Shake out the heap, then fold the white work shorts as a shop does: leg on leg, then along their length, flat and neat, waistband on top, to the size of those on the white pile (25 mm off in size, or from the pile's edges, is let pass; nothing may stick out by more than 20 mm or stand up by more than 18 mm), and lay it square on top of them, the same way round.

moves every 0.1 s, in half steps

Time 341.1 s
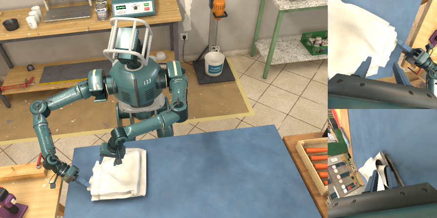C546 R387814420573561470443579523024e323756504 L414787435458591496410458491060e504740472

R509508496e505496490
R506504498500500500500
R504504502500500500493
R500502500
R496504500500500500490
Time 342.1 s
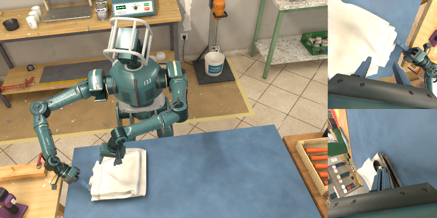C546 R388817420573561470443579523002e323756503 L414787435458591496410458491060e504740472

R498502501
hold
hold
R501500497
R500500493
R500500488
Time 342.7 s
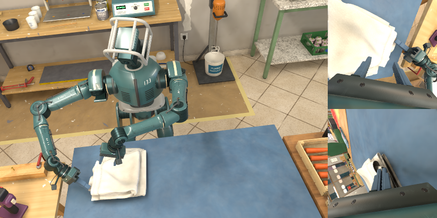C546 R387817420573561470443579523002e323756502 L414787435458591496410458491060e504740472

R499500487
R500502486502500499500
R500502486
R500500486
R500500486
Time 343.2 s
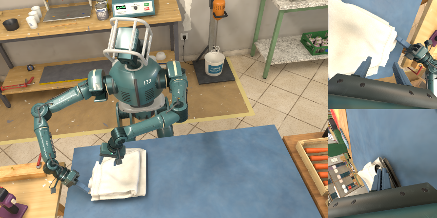C546 R387817416573561471443579523002e325757499 L414787435458591496410458491060e504740472

R500500486501500502500
R499502487
R500500488
R499500491
hold
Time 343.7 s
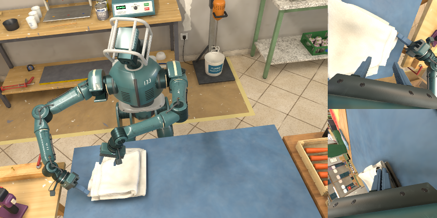C546 R387817413573562471443579524002e327757496 L414787435458591496410458491060e504740472

hold
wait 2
R503498498497500499510
R506496498497500499514
R506494498
hold
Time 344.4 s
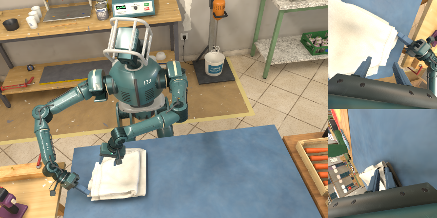C546 R388816412573561470443579523016e327757496 L414787435458591496410458491060e504740472

R500496500
R496498500
R488500500500502500500
R481502500500504500503
R479500501500504500500
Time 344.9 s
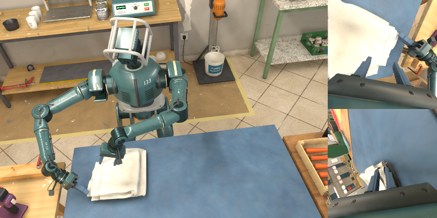C546 R387816412573561470443579523016e326757497 L414787435458591496410458491060e504740472

R483500504500504500500
R489500505500504500500
R492502505500504500507
R494502509
R497502509500502500507
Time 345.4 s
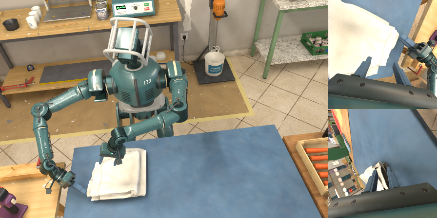C546 R383816413572561467444579525026e325757500 L414787435458591496410458491060e504740472

R499502510
R501502513500500500507
R503502515
R503504515500500500507
R505506518
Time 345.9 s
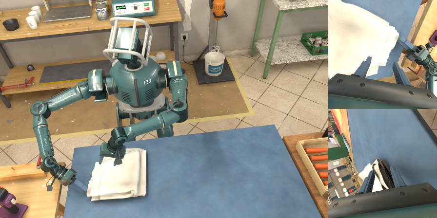C546 R383817417572561466444579525047e323756503 L414787435458591496410458491060e504740472

R506506520500500500506
R507504522
R507504519
R507502515
R505502511
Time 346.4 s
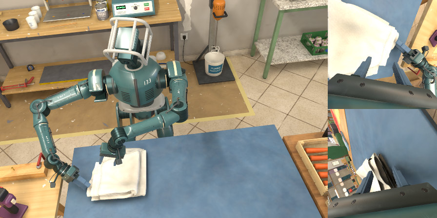C546 R385818422572561466444579526053e321756506 L414787435458591496410458491060e504740472

hold
R501500502500500500503
hold
hold
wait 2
R501500497
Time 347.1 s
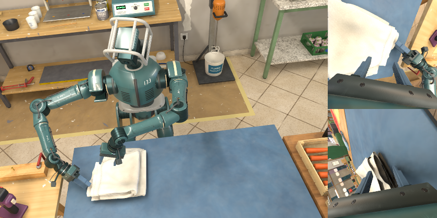C546 R385818423571561466444579526056e321756507 L414787435458591496410458491060e504740472

R504500495
R506500494
R507500493
R507500493
R506500491501500502500
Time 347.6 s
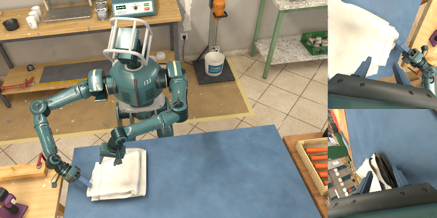C546 R387818421572561466444579526056e322756505 L414787435458591496410458491060e504740472

R506500491
R509502492e506494487
R509502492
R507500493
R508500495
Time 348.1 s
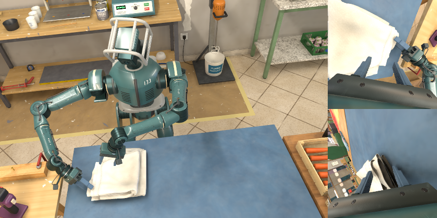C546 R389818419571562467444579526056e323756502 L414787435458591496410458491060e504740472

R509500492
R509500492
R507500493
R507500493
R507498493
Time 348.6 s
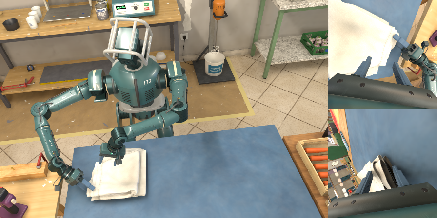C546 R391818417571562467444579526056e325756500 L414787435458591496410458491060e504740472

R508498495
R508498497
R504494500
R503490501
R501490502
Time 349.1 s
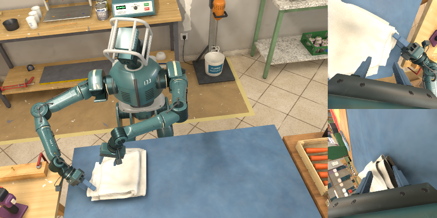C546 R393817416571562467444579526056e325756499 L414787435458591496410458491060e504740472

R500490500502500499500
R500492500
R502492499
hold
hold
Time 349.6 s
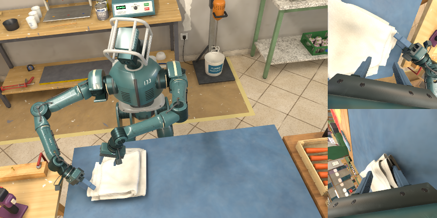C546 R393815416571562467444579526056e325755499 L414787435458591496410458491060e504740472

hold
R497502502500500500491
R495504503498500501484
R495504503
R497506502500500500488
R497506502
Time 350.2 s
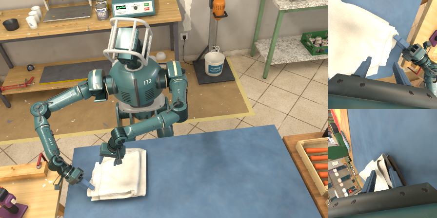C546 R392816417571562467444579526036e324755500 L414787435458591496410458491060e504740472

R497506502500500500493
R497506502
R497506502500500500490
R497504502500500500490
R497504502499500498493
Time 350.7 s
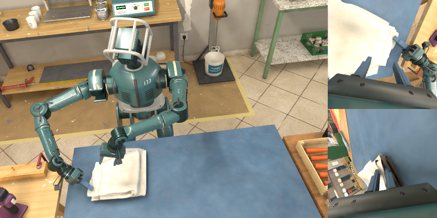C546 R391817417571562467444579526016e324756501 L414787435458591496410458491060e504740472

R497504502
R496506500500500500494
R496506500501500502495
R495508503
hold
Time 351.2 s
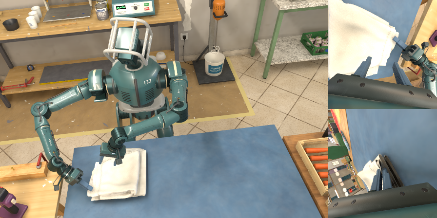C546 R391818418572561466444579525005e324756501 L414787435458591496410458491060e504740472

hold
R497508502501500502490
hold
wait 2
R494508502
R494506502
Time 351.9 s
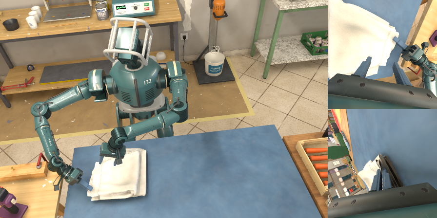C546 R391818418572561466445579525004e324756501 L414787435458591496410458491060e504740472

R494502502
R494498502
R494498502502500503500
R496498500
R496498498
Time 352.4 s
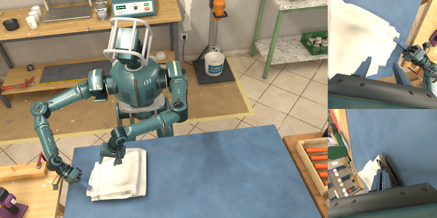C546 R390817418571562467444578526003e324756502 L414787435458591496410458491060e504740472

R495500496
R498500494
R499500491
R500500488
R499500487
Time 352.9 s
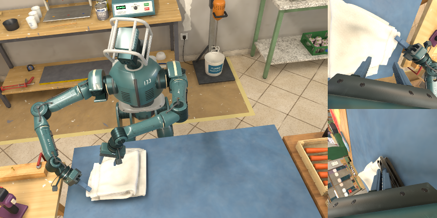C546 R389817416571562467444578526003e324756500 L414787435458591496410458491060e504740472

R499502484
R501502483
R500500481
R500500481
R500502486
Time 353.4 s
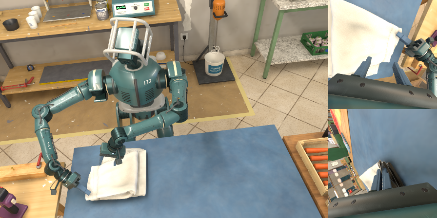C546 R389817411571562467444578526003e327757497 L414787435458591496410458491060e504740472

R501502490
hold
hold
hold
R501498497500502500510
R504496495499502498516
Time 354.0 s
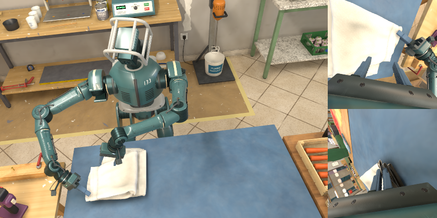C546 R389816410571562467444578526005e327757496 L414787435458591496410458491060e504740472

R504494495
R505494497
R499494498
R491498501
R481500500
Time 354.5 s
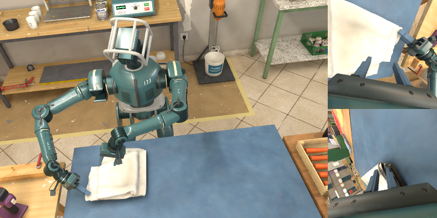C546 R389815410571562466444579526019e327757496 L414787435458591496410458491060e504740472

R478502502
R476502503
R477502505500500500503
R480500506
R484498508500500500508
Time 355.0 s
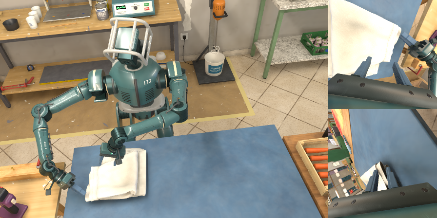C546 R383816411571562466444579526022e326757498 L414787435458591496410458491060e504740472

R488492515e492488510
R488482522500500500507
R488470529
R492464536500500500503
R494468532
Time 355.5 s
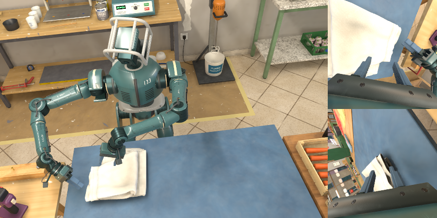C546 R380809418571561466444579526040e321753506 L414787435458591496410458491060e504740472

R495476522
R498488511
hold
hold
R503496505501498502500 L502498499
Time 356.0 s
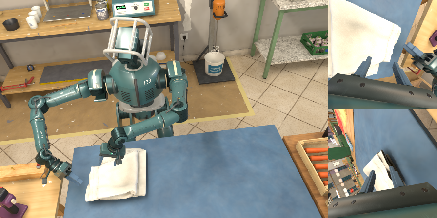C546 R379806420571562466444579526040e320752509 L414787435458591496410458491060e504740472

R503492512502498503500 L506498498
R505486523503498508500 L513496494501500497500
R508478535503496512504 L519494493500500496500
R513470546504492517500 L523494492501500494500
R517466556503492519505 L527494490501500494500
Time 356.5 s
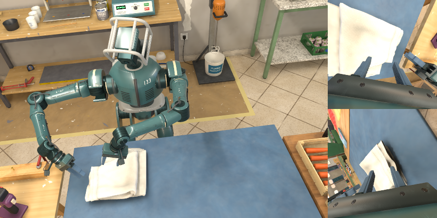C546 R382801428567568470436573526044e318750514 L418786434461592496409460490060e506739472

R521464558504490521500 L529492486500500493500
R522464557504490521500 L530494488500500493500
R525466553504490521500 L530496488500500493500
R527470554504490521504 L528496489500500493500
R530472550504490521500 L527496490500500493500
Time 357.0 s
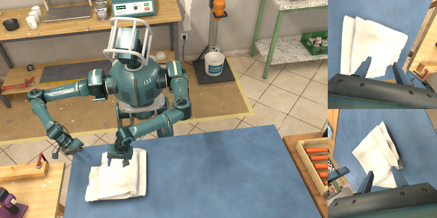C546 R389791445552583479420556521051e317748518 L427784430467594497406467490060e508737472

R532478546504490521500 L527498490501500494500
R533480541504490521500 L527500490501500494500
R534486538504490521505 L527500490500500493500
R535490532504490521500e516476461 L525500491500500493500
R537496528504490521500 L523500492500500493500
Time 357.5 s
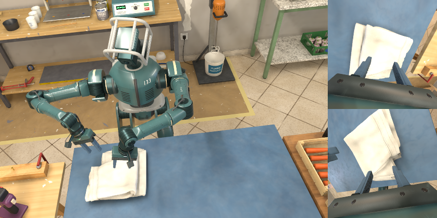C546 R398787455536592486408538514056e319744511 L434784428473596497404473490060e510736473

R540498525504490521500 L522500493501500494500
R541500523504490521500 L522502493
R542502521504492521500 L520504494501500497500
R546504520506492520503 L520506494501500497500
R551504520506490520500 L519506493501500497500
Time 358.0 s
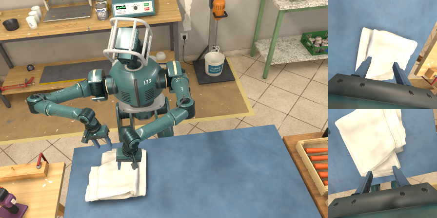C546 R410787461517598492402518507059e329737495 L440785426476597498403476490060e512736473

R552502519503490519500 L519508493501500497500
R554504518503490519500e572462437 L518510495500500496500
R559504517504490521500 L517512496
R562506515504492521500 L517512496
R561508513504492521500 L517514494501500497500
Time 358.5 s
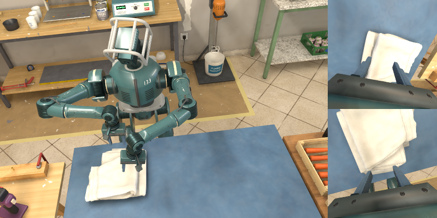C546 R426788466497600496400497499059e349727478 L445788425478598498403478490060e515737473

R562510512503490519500 L516514495
R561510511505490518500 L512514497501500497500
R555510508504492517500 L511512498
R543510504501494513500 L509510499
R528508503500496507500 L506506498499500498500
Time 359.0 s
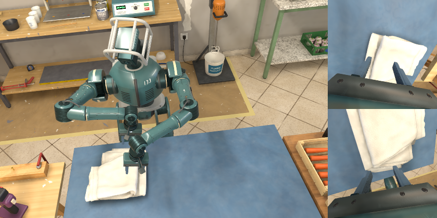C546 R440791468481598498402481491059e374725468 L448791424480598498402480490060e516738473

R517504501500498504500 L503504498
L500502500
R503500501
hold
hold
R501508497 L497508499
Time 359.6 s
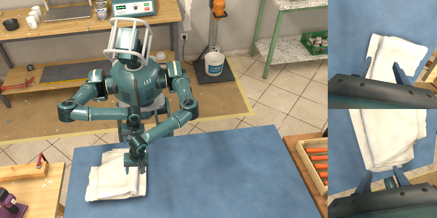C546 R441792468480598498402480490059e378725467 L448792424481598498402481490060e516738473

R500518493 L496516498500500500497
R501528490e502508496 L494526499
R501534487501500497497 L493532497
R503536486 L492536498502500499500
R503536486499500498497 L491536497502500499497
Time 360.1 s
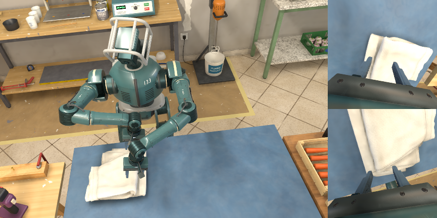C546 R442800465481598499402481490054e378728465 L446800423481598499402481490054e515742472

R503536486 L491534497
R503536486 L493534497
R501538487 L493536497
R502536489 L492534498
R502528489 L492528498
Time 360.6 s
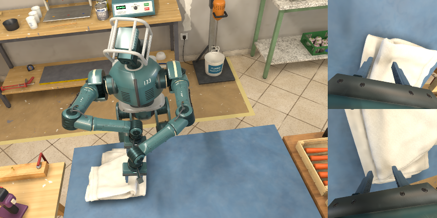C546 R442810462482598498402481490054e380734464 L444809422482598499402482490054e511747471

R502520492 L495520496500500500497
R501512497 L499510498
hold
L500500500
R500498500502500499500
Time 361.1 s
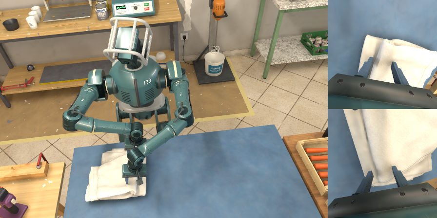C546 R443812461482598498402482490054e380736463 L444811422482598499402482490051e510749471

hold
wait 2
R502502499
R502504499 L500502500
R500506500 L500506500
R500508500 L501510502
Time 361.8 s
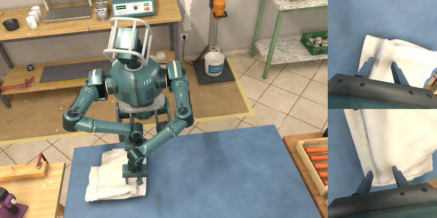C546 R443813461482598499402482490054e380736463 L444812422482598499402482490051e510749471

R500510500 L501510502
R500510500 L503510501
R500510500 L502510499
R502510499 L500510500
R502510499 L500510500
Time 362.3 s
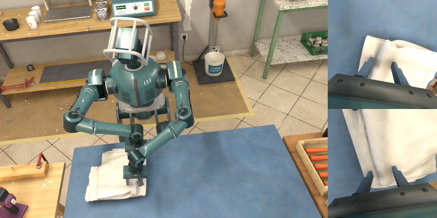C546 R443815461482598499402482490054e381738463 L444814422482598499402482490051e511750471

R500510500 L501510502497500499500
R500510500497500499500 L503512501
R501510502 L502510499
R501510502 L502510499
R502508499
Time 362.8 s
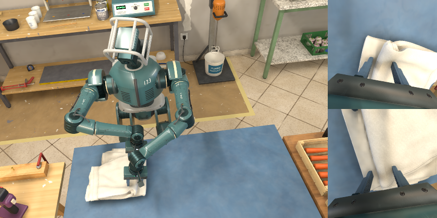C546 R443818461482598498402482490054e381739463 L444817422482598498402482490051e511751471

L501508502
R500502500500498500497
hold
R500502500 L500506500
hold
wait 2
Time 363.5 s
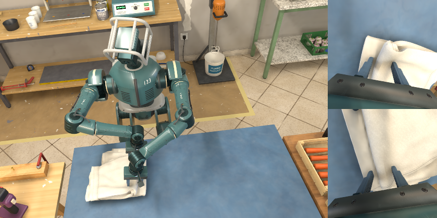C546 R443818461482598497402482489051e381739463 L444817422482598497402482490051e511751471

R502504499503502493500 L502506499502498496500
R502506499503502491497 L502508499503498491496
L500508500
R497506499501500497496 L500506500501500497497
R497506499500500500500 L500508500500500500500
